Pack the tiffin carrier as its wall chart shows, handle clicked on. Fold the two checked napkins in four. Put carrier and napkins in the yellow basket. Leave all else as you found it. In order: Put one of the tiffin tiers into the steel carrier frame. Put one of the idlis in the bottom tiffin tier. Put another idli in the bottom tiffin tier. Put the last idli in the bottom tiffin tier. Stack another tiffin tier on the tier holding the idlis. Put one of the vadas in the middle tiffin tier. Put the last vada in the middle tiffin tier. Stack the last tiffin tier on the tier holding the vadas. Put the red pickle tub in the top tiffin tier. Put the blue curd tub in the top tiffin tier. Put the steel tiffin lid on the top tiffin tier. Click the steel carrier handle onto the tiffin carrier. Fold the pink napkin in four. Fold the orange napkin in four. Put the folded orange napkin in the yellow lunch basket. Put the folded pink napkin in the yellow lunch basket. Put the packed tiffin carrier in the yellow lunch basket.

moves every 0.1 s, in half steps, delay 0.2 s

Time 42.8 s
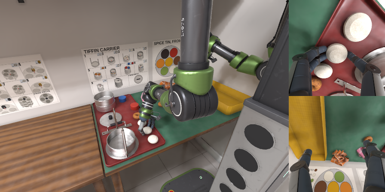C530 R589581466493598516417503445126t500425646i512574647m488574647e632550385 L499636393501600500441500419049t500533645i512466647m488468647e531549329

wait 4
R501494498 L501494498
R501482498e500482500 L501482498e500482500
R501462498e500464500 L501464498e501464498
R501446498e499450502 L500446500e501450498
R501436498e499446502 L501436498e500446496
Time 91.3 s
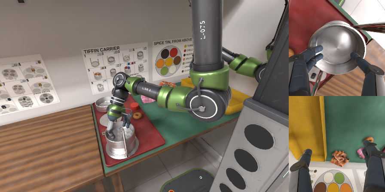C530 R589583466493598516417503445126t500425646i512574647m488574647e632553385 L467613371500600500445500416070t500544646i512457647m488457647e544550332

hold
hold
hold
L501498498
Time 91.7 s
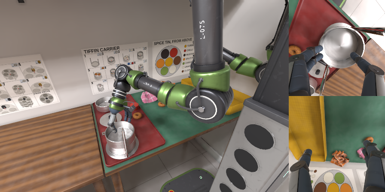C530 R589583466493598516417503445126t500425646i512574647m488574647e632553385 L469607373500600500445500416070t500544646i512457647m488457647e544550331

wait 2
L515500509
L530500523
L550502540
L562504552
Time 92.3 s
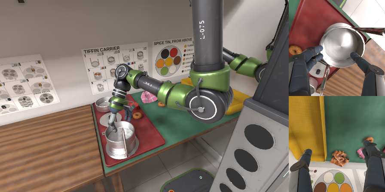C530 R589583466493598516417503445126t500425646i512574647m488574647e632553385 L470607373500600500445500416070t500544646i512457647m488457647e544550331

L565508563502500501500
L558514570504502500500
L544520578508504502500
L533526584508504502500
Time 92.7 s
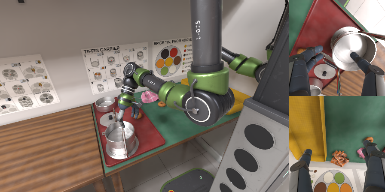C530 R589583466493598516417503445126t500425646i512574647m488574647e632553385 L479607381499600500445500416070t500544646i512457647m488457647e541550327

L525530586510506504500
L521532585510506504500
L515538587509504501500
L506546586505500499500
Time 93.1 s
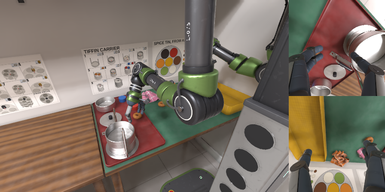C530 R589583466493598516417503445126t500425646i512574647m488574647e632553385 L485611395497600503444501417071t500545645i512457647m488457647e534551330

L496542587500496496500
L491542584496492495500
L488544582493492496500
L487548579493490496500
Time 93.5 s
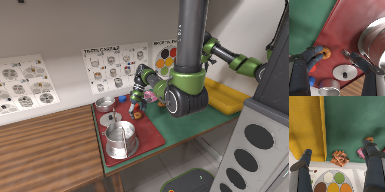C530 R589583466493598516417503445126t500425646i512574647m488574647e632553385 L486618409497600506443503418070t500544646i512457647m488457647e529553340

L488558565493492496500
L490568550495494497500
L494564529
L497550512
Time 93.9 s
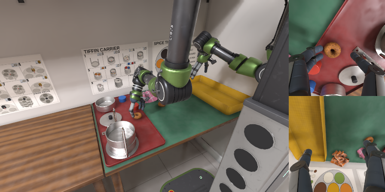C530 R589583466493598516417503445126t500425646i512574647m488574647e632553385 L484626423499600501447501415070t500544646i512457647m488457647e522552357

L499530502
hold
hold
hold
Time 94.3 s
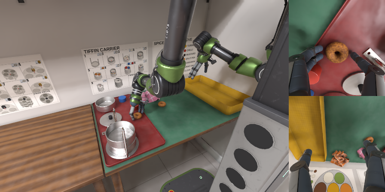C530 R589583466493598516417503445126t500425646i512574647m488574647e633553385 L483635426500600500448500414070t500544646i512457647m488457647e520551364

hold
Lt500495500i500505500m500505500
hold
Lt500495500i500505500m500505500
Lt500495500i500505500m500505500
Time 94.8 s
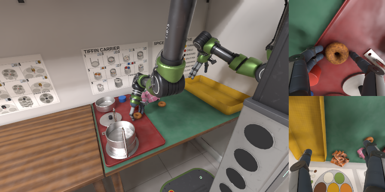C530 R589583466493598516417503445126t500425646i512574647m488574647e633553385 L483636426500600500448500414066t500542646i512459647m488459647e520551365

Lt500495500i500505500m500505500
Lt500495500i500505500m500505500
Lt500499500i500505500m500505500
Lt500499500i500501500m500501500
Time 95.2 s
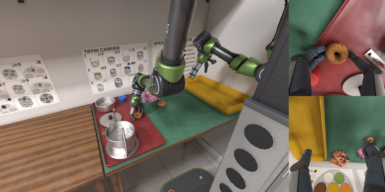C530 R589583466493598516417503445126t500425646i512574647m488574647e633553385 L483636426500600500448500414055t500536646i512464647m488465647e520551365

Lt500495499i500503499m500502499
Lt500494499
Lm500503499
Li500504500
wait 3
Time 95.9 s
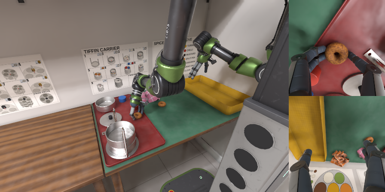C530 R589583466493598516417503445126t500425646i512574647m488574647e633553385 L483636426500600500448500414053t500535645i512465646m488466646e520551365

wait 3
L502482497
L501466491
L504448479500502500500
L506440464500504500500
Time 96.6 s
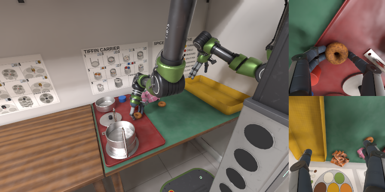C530 R589583466493598516417503445126t500425646i512574647m488574647e633553385 L483636426500600500448500414053t500535645i512465647m488466646e520551364

L507438450500508500500
L511442439500512500500
L513446433500514500500
L514450431500514500500
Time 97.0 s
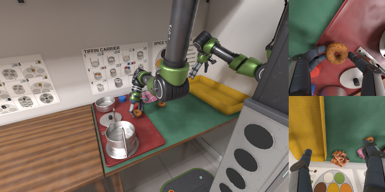C530 R589583466493598516417503445126t500425646i512574647m488574647e633553385 L484627422500600500447500416053t500535645i512465647m488466646e522552357

L514450431500514500500
L513450433500514500500
L512450430499514502500
L511454429497514501500
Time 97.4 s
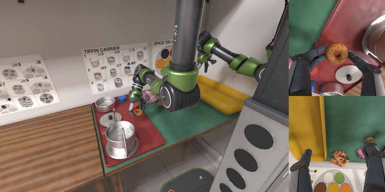C530 R589583466493598516417503445126t500425646i512574647m488574647e632553385 L486618411500600501440501420053t500535645i512465647m488466646e527553344

L505460426496512500500
L499466425491508495500
L492472420488506493500
L488478420486504492500
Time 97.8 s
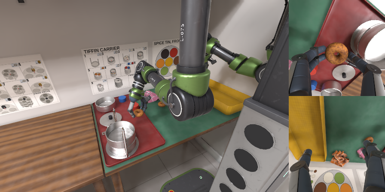C530 R589583466493598516417503445126t500425646i512574647m488574647e632553385 L488610399500600500434500425053t500535645i512465647m488466646e532552333

L482482421486504492500
L477486423485504493500
L463490430484506492500
L451494438485508491500
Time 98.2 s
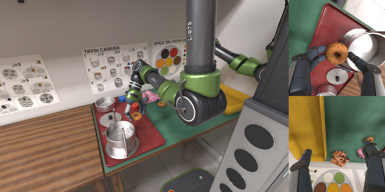C530 R589583466493598516417503445126t500425646i512574647m488574647e632553385 L486606386505600493432498427053t500535645i512465647m488466646e537550327

L439498446485510491500
L434504450483510490500
L440516452480512487500
L452530452479514485500
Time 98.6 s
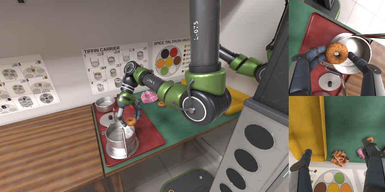C530 R589583466493598516417503445126t500425646i512574647m488574647e632553385 L479605375510598485428496430053t500535645i512465647m488466646e540550329

L473546453481514486500
L490556459484512488500
L500554469490508494500
L505544480
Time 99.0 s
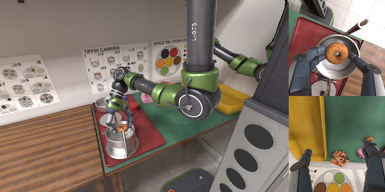C530 R589583466493598516417503445126t500425646i512574647m488574647e632553385 L470610368516595473423495436053t500535645i512465647m488466646e538552336

L505526489498502499500
hold
hold
hold
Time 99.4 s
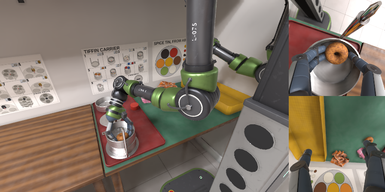C530 R589583466493598516417503445126t500425646i512574647m488574647e632553385 L470617363518593468421494439053t500535645i512465647m488466646e538552336

hold
Lt500498500i500502500m500501500
Lt500499500i500501500m500501500
Lt500502500i500498500m500498500
Lt500503500i500497500m500497500
Lt500504500i500496500m500496500
hold
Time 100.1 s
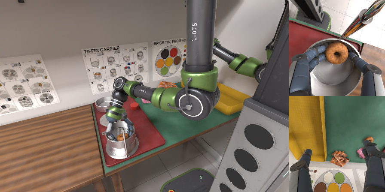C530 R589583466493598516417503445126t500425646i512574647m488574647e632553385 L470618363518593468421495439055t500536645i512464647m488465646e538552336

Li500497500
Lt500502500i500497500
Lt500502500
Li500497500
Lt500502500
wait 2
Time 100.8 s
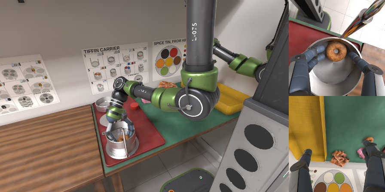C530 R589583466493598516417503445126t500425646i512574647m488574647e632553385 L470618363518593468421495439061t500539645i512461647m488462646e538552336

L499490502t500502500
L499478506
L498464511502500501500
L498456515504498505500t500499500i500501500
L499452521511494509500t500499500
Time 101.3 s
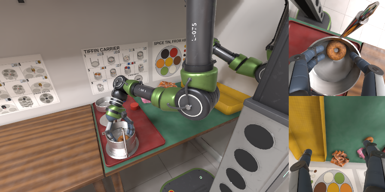C530 R589583466493598516417503445126t500425646i512574647m488574647e632553385 L470616364518593468421495439063t500541645i512459647m488462646e538552336

L500452523516490512500i500502500
L501460522516490512500
L502472515514492511500
L502484508
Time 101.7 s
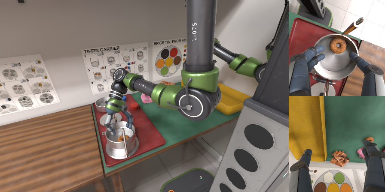C530 R589583466493598516417503445126t500425646i512574647m488574647e632553385 L469608368515595474423494436062t500540645i512460647m488462646e538552335

hold
L502496501502498501500
hold
hold
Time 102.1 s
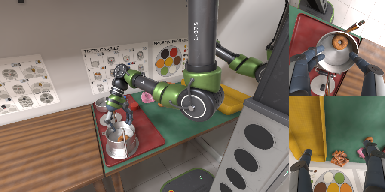C530 R589583466493598516417503445126t500425646i512574647m488574647e632553385 L470606370511597479425495434062t500540645i512461647m488462646e539551334

hold
L519500511505500503500t500506500i500495499m500494500
L540500527510498506500
L566500545515496509500t500505500i500495500
L581500559519496511500
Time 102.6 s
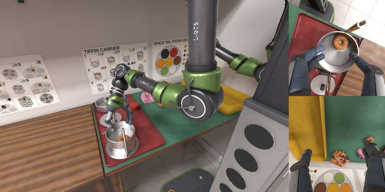C530 R589583466493598516417503445126t500425646i512574647m488574647e632553385 L470606370511597480426495433064t500541645i512460647m488461646e540551334

L584504573518500509500
L578508583515508507500
L570512592512514503500
L563516600511518502500
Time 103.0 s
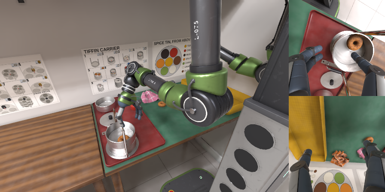C530 R589583466493598516417503445126t500425646i512574647m488574647e632553385 L482606379505599489427496432073t500546645i512455647m488456646e540550326

L561518603509520501500
L561518603506522501500
L561518603506522501500
L561516603509522501500
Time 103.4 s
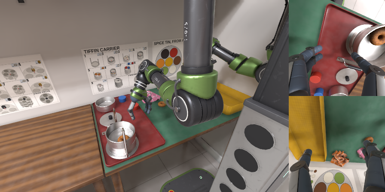C530 R589583466493598516417503445126t500425646i512574647m488574647e632553385 L492609395502600494421498439073t500546645i512455647m488456646e532551328

L560518602509522501500
L560518602509522501500
L558522601506520501500
L556526600504518500500
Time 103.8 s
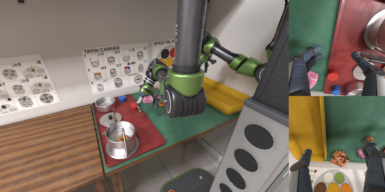C530 R589583466493598516417503445126t500425646i512574647m488574647e632553385 L502612413500600497414499449073t500546645i512455647m488456646e527553337

L556530600503518499500
L553534601503518499500
L553536601501518498500
L552536600501516498500
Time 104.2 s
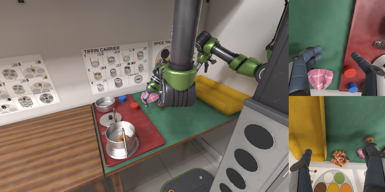C530 R589583466493598516417503445126t500425646i512574647m488574647e632553385 L511616430499600500409499459073t500546645i512455647m488456646e526553351

L553536598501516498500
L552538595502516501500
L546552586502516501500
L537566570502512501500
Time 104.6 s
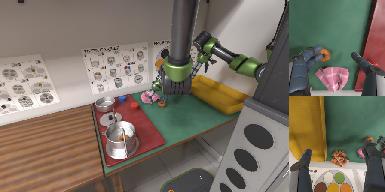C530 R589583466493598516417503445126t500425646i512574647m488574647e632553385 L520622447500600500405500468073t500546645i512455647m488456646e528551368

L523568542501508498500
L510558518
L503536502
L499516497
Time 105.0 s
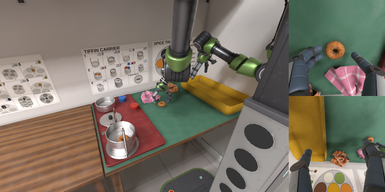C530 R589583467493598516417503445126t500425646i512574647m488574647e633553385 L527632459499600500403499475073t500546645i512455647m488456646e532545384

hold
hold
hold
hold
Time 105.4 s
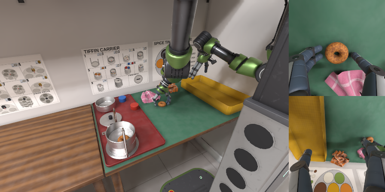C530 R589583466493598516417503445126t500425646i512574647m488574647e633553385 L527637460500600500403500476073t500546645i512455647m488456646e533544387

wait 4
Lt500495500i500505500m500505500
hold
Lt500495500i500505500m500505500
Lt500495500i500505500m500505500
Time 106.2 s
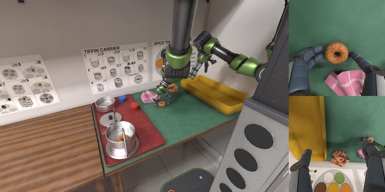C530 R589583466493598516417503445126t500425646i512574647m488574647e633553385 L527637460500600500403500476069t500544645i512457647m488458646e532544387

Lt500495500i500505500m500505500
Lt500495500i500505500m500505500
Lt500495500i500505500m500505500
Lt500495500i500505500m500505500
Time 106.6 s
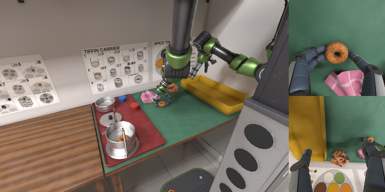C530 R589583466493598516417503445126t500425646i512574647m488574647e633553385 L527637460500600500403500476058t500538645i512463647m488464646e532544387

Lt500499500i500501500m500500501
Lt500496499i500503499m500502500
hold
Lt500495499i500504499m500504499
hold
Li500504500
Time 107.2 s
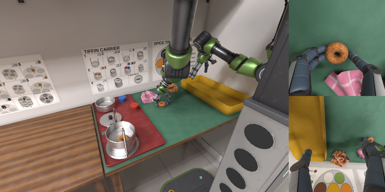C530 R589583466493598516417503445126t500425646i512574647m488574647e633553385 L527637460500600500403500476053t500535645i512464647m488466647e532544387

hold
hold
hold
hold
